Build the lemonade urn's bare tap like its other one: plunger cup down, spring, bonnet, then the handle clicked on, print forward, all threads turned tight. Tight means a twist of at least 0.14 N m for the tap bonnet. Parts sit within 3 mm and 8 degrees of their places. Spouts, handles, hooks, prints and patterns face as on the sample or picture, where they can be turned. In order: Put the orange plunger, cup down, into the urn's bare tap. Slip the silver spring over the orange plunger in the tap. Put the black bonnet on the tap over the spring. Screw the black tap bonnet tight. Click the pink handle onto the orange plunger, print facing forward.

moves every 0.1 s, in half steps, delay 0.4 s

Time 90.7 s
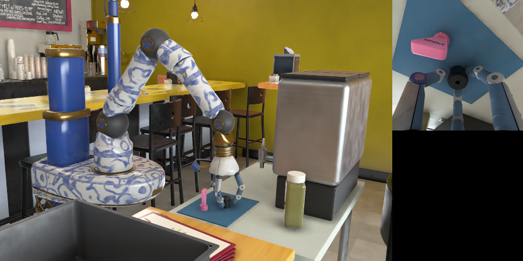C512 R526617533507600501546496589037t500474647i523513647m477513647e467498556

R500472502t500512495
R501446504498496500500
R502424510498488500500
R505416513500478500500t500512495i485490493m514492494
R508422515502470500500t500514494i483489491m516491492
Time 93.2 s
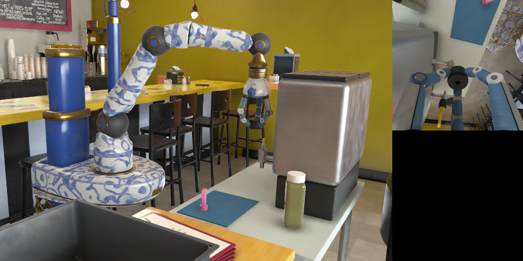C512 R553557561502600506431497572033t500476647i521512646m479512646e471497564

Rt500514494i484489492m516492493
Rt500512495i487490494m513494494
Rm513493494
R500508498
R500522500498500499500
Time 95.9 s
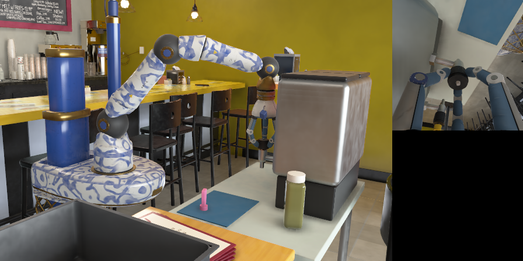C512 R559578566503600504428499569033t500476646i521513646m479513646e477502563

R498502500498598500500t500512495i486490493m514492494
R498502500500610500500t500514494i484489492m515491493
R498502500500612500500
R498502500498612500500
R500502500498614500500
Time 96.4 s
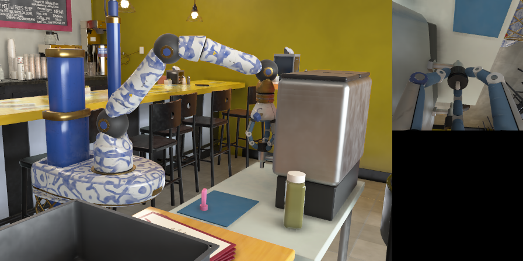C512 R559579566504600502458500591033t500476646i522512646m479513646e477501566

R500502500500614500500
R500502500500612500500
R500502500500612500500
R500504500498614500500
R500504500499612502500
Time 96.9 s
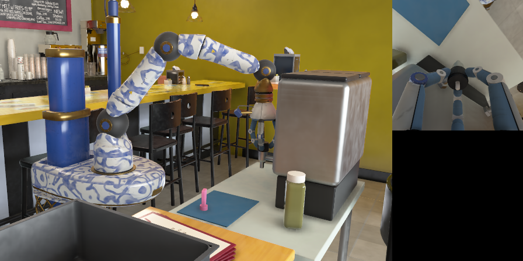C512 R559579566505600498554499584033t500476646i521513646m479513646e477500573

R500502500500612502500
R502502500500612500500
R502504500498614500500
R502504500498614500500
R502502500498612500500
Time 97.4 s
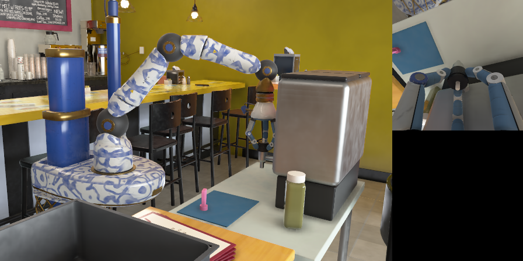C512 R559579566501600496600499500033t500476646i521512646m479513646e480501578

R502502500498612500500
R502504500498604500500
R502504500500568500500
R500502500500528500500
hold
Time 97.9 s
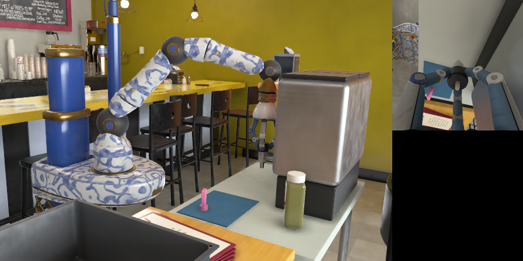C512 R559579566497600497553499415033t500476646i521512646m479512646e483504582

hold
R500500500
hold
hold
hold
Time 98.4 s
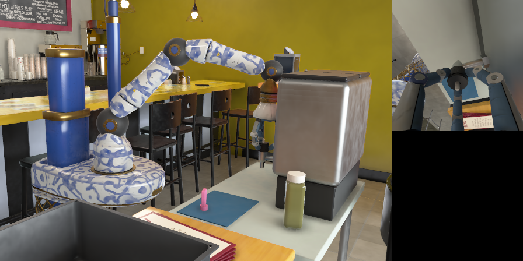C512 R559579566496600499516499401033t500476646i521512646m479512646e483504583

R500500500
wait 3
Rt500513495i486490494
R500502500500496500500t500506498i493495498m507496498
R500502500500490500500t500499500i499500500m500500501
R500504500500478500500i501500500m499501500
R500504500500464500500t500498500i502500500m499501500
R500502500498434500500i502501499m499501499
R500500498498406499500t500497500i503501500m498502500
R498500499498392499500i502501500
R498500500500388498500
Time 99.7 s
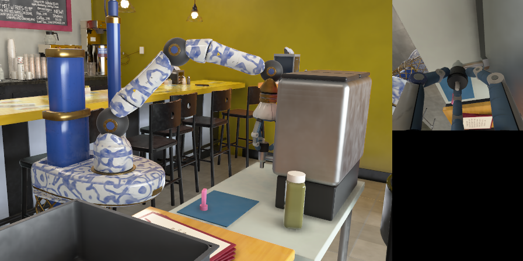C512 R559580566496600498531499405037t500474647i523514647m477513646e483504583

R498500500500388498500t500499500
R498498500500390500500t500499500
R500498500500390500500i501500500m499500500
R500500498502390500500
R500500498502388500500
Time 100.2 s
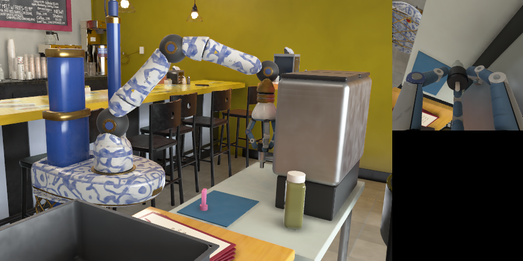C512 R559580566502600494595496468042t500471647i525514646m475515646e479501579

R498498499500390500500
R500500500500390500500
R500498500502390500500
R500500498502390500500
R500500498500388500500
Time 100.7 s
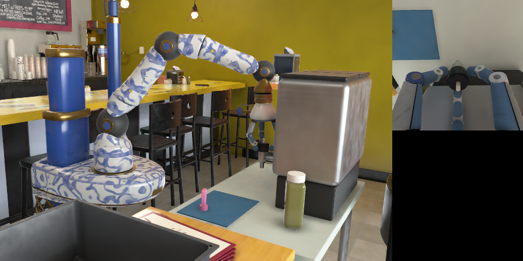C512 R559580566506600498578496562043t500470647i525514646m474515646e476499573

R500500500500388500500
R500500500500390500500
R502498500502390500500
R502500500500396500500
R502500500500432500500
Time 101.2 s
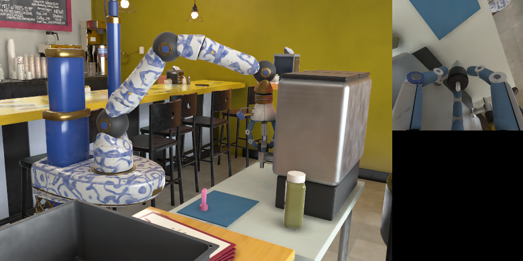C512 R559580566505600504490497599043t500470647i526514646m474515646e476501566

hold
hold
hold
R500498500500506500500t500505500i496498500m504498500
R500498500500514500500
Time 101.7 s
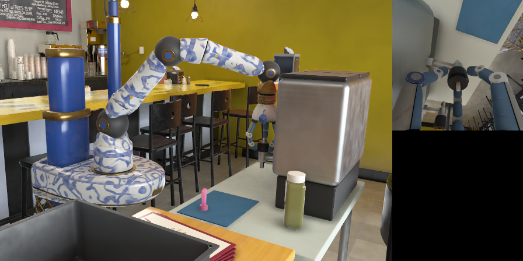C512 R559580566501600506429496570043t500470647i526514646m474515646e478504561

R500500500500530500500t500505500i496498500
R498500500500548500500t500505500i496498500m504498500
R498500500500574500500t500503499i497499499m503498499
R498502500500596500500t500507497i491495496m509495496
R498502500498606500500t500512495i485492493m515491493
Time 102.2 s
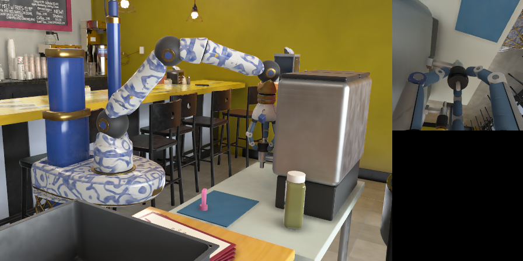C512 R559579566502600506437496578037t500474647i523513647m477513647e478503562

R498500500498608500500t500513494i483491492m516491492
R500500500500610500500i484491493
R500500500500608500500
R500500502500608500500m515491493
R500500502498608500500
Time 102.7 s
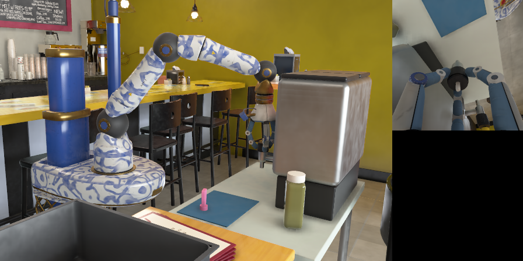C512 R559580566506600502514497599033t500476646i521512646m478512646e476500567

R500500500498608500500
R500500500500608500500
R502500500500610500500
R502500500498608500500
R502500500498608500500
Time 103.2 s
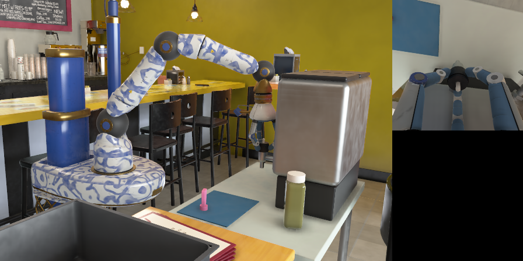C512 R559580566505600497590497544033t500476646i522512646m479512646e477499574

R502500500498608500500
R502500500498610500500
R502500500498608500500
R501500498498608499500e516512523
R501500498498602499500
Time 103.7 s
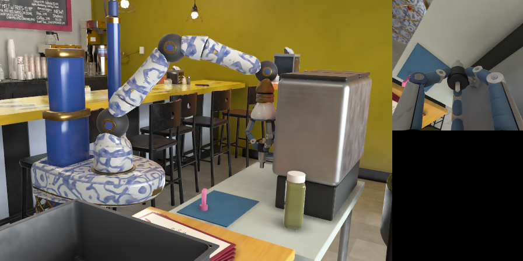C512 R559580566500600494586497449033t500476646i521512646m479512646e480502580

R500500498500566500500
R500500498500526500500
Rt500511496i488493495m513494495
Rt500513495i486492493m515493493
Rt500510496i489494495m512494495
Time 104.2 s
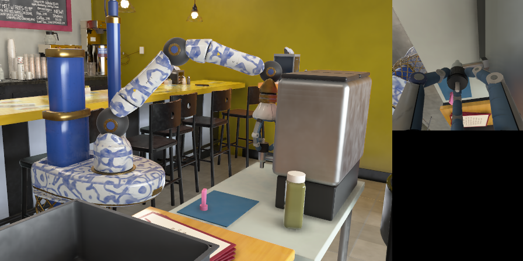C512 R559580566496600496518496402033t500476646i521512646m478512646e483504584

R500500500500496500500t500503499i496498499m504498499
R500500500500490500500t500499500i501500500m499500500
R500500498500478500500t500499500i501500500m499501500
R500500498500462500500t500498500i502501500m499501500
R500500500500432502500t500498500i502501500m499502500
R498500500500406502500i502501500m498501500
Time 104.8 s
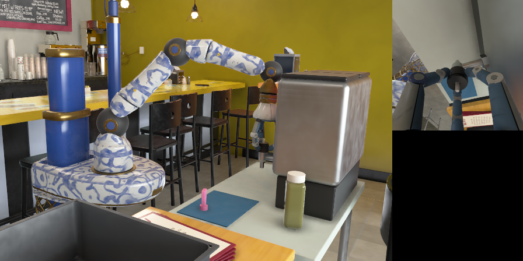C512 R559580566496600495517496402034t500475646i521512646m478512646e483504584

R498500500502392500500
R498498500502390500500
R500498500502390500500t500499500i501501500m499501500
R498500500500390500500i501501500
R498500499500390500500t500499500i501501500
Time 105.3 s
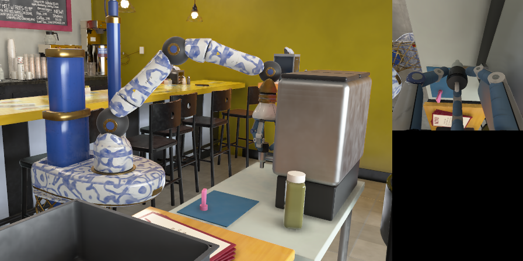C512 R559580566498600493567496426040t500472647i524513646m475513646e481502581

R498500499502388500500m500501500
R500500500502390501500
R500498500500390500500
R500500500500390500500
R500498498502390500500
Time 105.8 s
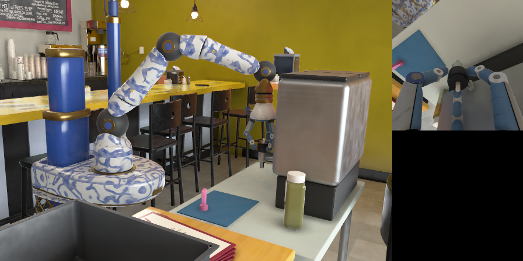C512 R559580566505600495599496517043t500471647i525514646m474514646e477499575

R500500498502388500500
R500500500502388500500
R500500500500390500500
R502500500500390500500
R502498500500388500500
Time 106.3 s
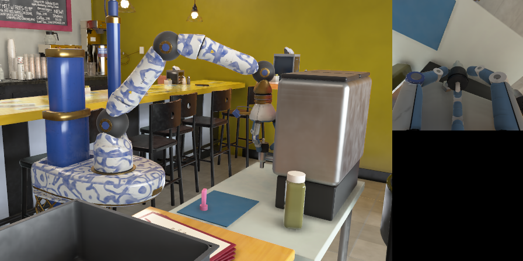C512 R559580566506600501540496592043t500471647i525515646m475515646e476500568

R500500500502396500500
R500500500502434500500
hold
hold
hold
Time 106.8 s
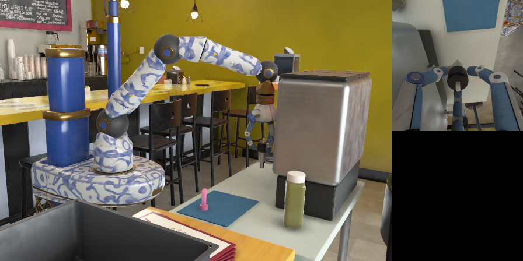C512 R559580566502600506444497583043t500471647i525515646m475515646e478503561

R500498498500506500500t500505500i496498500m504498500
R500498500500514500500
R500500500498530500500t500505500m504498500
R500500500498548500500t500501500i496498500m504497500
R498500500500574500500t500503499i496498499m504497499
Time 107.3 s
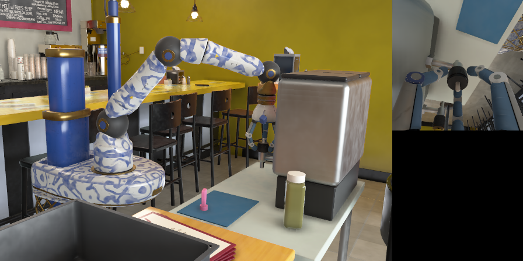C512 R559580566501600507429496571043t500471647i525515646m475515646e478504561

R498502500500596500500t500508497i490494496m510494496
R500500500498606500500t500514494i484491492m515491492
R498500500498608500500i484491492m516491492
R500500500500608500500
R500500500500608500500
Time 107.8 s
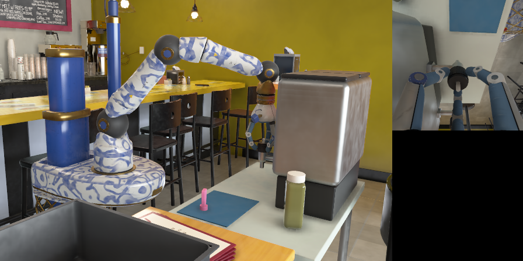C512 R559580566504600505467496594036t500474647i522513647m478513647e477501564

R500500500498608500500m515491493
R500500500498608500500
R500500500498610500500
R500500500500608500500
R500500500500608500500e509506531
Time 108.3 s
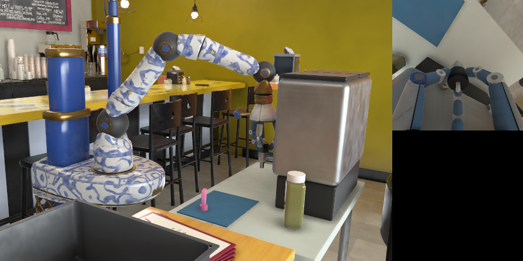C512 R559580566506600500559496581033t500476646i522512646m479513646e476499571

R502500500498608500500
R502500500498610500500
R502500500498610500500
R502500500498608500500
R502500500498608500500
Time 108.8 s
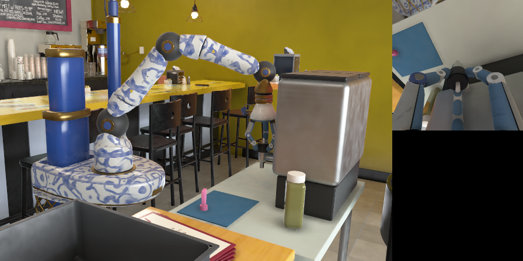C512 R559580566503600495600497496033t500476646i522512646m479513646e479501578

R501500498498608499500
R501500498498602499500
R501500498500564500500
R500500498500526500500
hold
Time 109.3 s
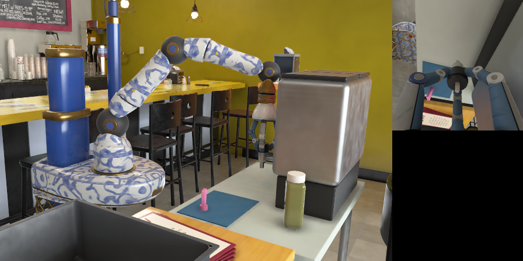C512 R559580566497600494552497415033t500475646i521512646m479512646e482504583

hold
R500500500500494500500t500510497i489494496m512494495
R500500500500490500500t500503499i496498499m504498499
R500500500500478500500t500499500i501500500m500501500
R500500498500462500500t500499500i501500500m499501500
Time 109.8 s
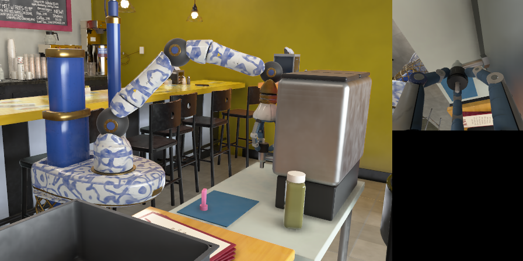C512 R559580566496600496516496401033t500475646i521512646m479512646e483505584

R500500498500434500500t500498500i502501500m499501500
R498500500500406500500t500498500i502501500m498501500
R498500500500392500500
R498498500502390501500
R500500500502390501500
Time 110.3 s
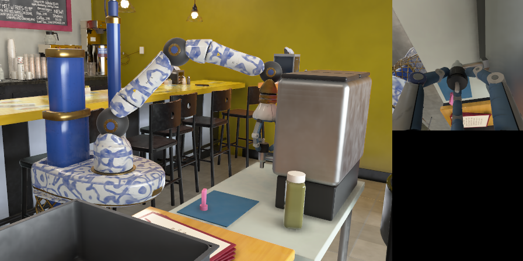C512 R559580566497600495536496407037t500473647i523513646m477513647e482504583

R500500500502388500500t500499500i501501500m499501500
R498498500500390500500
R498500499500390500500i501501500
R500500498502388500500i501501500
R500498498502388500500
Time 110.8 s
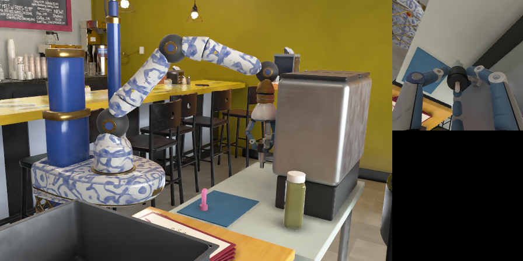C512 R559580566502600494597497477041t500471647i524514646m475514647e479501578

R500498500500390500500
R500500500500390500500
R500500498502390500500
R500500498502390500500
R500500500500390500500
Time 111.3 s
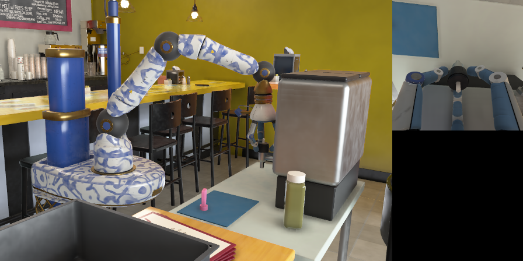C512 R559580565506600499572496569043t500471647i526515646m474514647e476500571

R500500500500388500500
R502500500502388500500
R500500500502396500500
R502500500500434500500
R500500500
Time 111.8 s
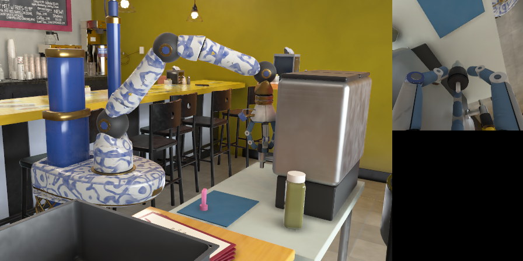C512 R559580566504600504481497598043t500471647i526515646m474514647e477502564

R500500500500496500500
hold
hold
R500498500500506500500t500503500i498499500m503499500
R500498500500514500500t500505500i497498500m505498500
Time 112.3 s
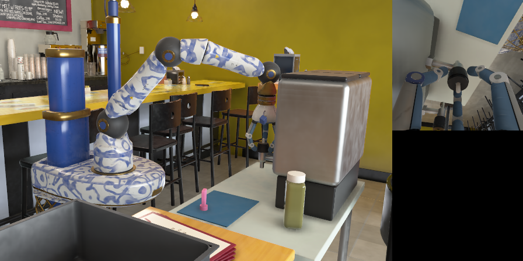C512 R559580566501600506429496570043t500471647i526515646m474514647e479504561

R500500500500530500500
R498500500500548500500t500505500i497498500m505497500
R498500500498574500500t500501499i500500501m501499499
R498500500498596500500t500505498i494497498m507495497
R498500500500606500500t500510496i488493495m513492494
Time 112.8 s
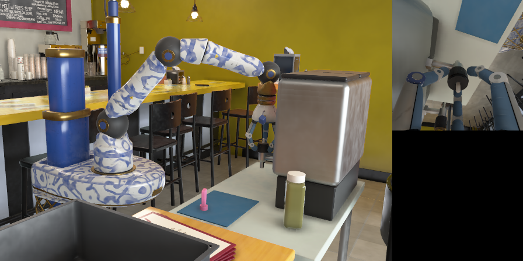C512 R559580566501600506434496575038t500474647i524514646m477514647e478504561

R498500500500610500500t500514495i483491492m517489492
R500500500498610500500
R498500500498608500500
R498500500500608500500
R500500500500608500500
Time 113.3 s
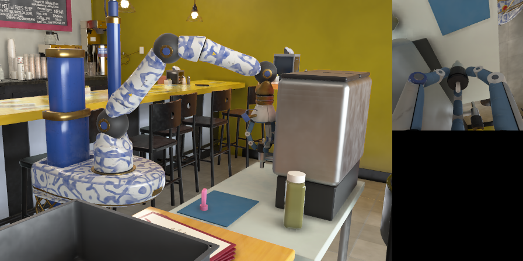C512 R559580566506600504504496600035t500475646i522513646m479513647e476501567

R500500502500608500500t500512495
R500500502498608500500
R502500500498610500500e512504532
R502500500498610500500
R502500501500608500500t500508497i488497496m508491496
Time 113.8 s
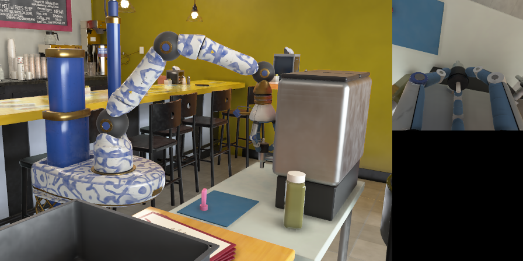C512 R559580566506600498585496552034t500476646i522512646m479513646e477500574

R502500501500608498500t500509496i486498495m508490495
R502500501498610499500t500511496i483501495m507486495
R500500500500470500500t500512495i482503494m507483494
Ri484505495m506479493
Ri486504496m508480493
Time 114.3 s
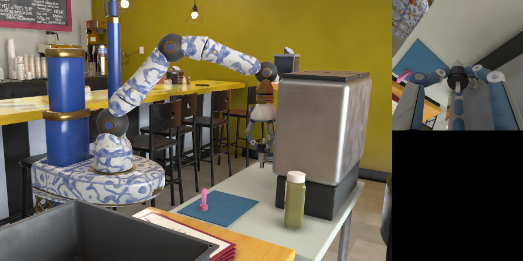C512 R559580566501600494591497459033t500476646i524507646m483516646e480501581

Ri489500496m512483492
hold
R496500493500502500500t500515494i486497494m519480488
R496500493500514500500i485497494m519479488
R498500492500520500500t500516493m518479488
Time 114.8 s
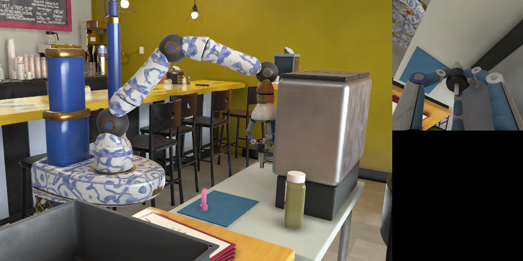C512 R559581567501600494592497462033t500476646i518511645m477515647e480501580

hold
R496500493i483499493m516477488
hold
hold
R496500493500508500500t500518492i481498492m519475486
